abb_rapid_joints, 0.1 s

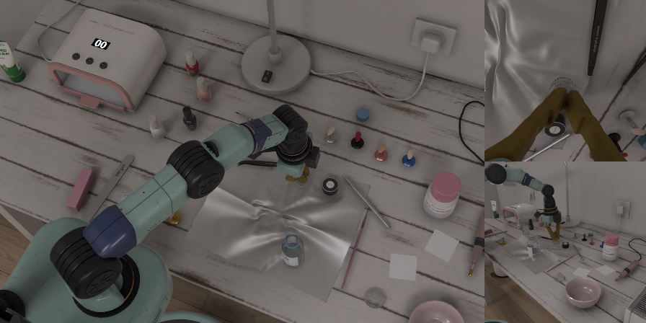R joints 27 75 45 0 55 59, 444 -194 787, 9 -4 -100, 99 7 8, 0. Torso joints 698. Camera -107 -444 1995, 39 27 -88, 41 -91 -10
MoveAbsJ [26.7,75.3,44.6,0.0,54.5,59.4], vmax, fine, tool0;
g_MoveTo 0.0;
Set_torso [698.3];

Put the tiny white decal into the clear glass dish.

g_MoveTo 16.0;
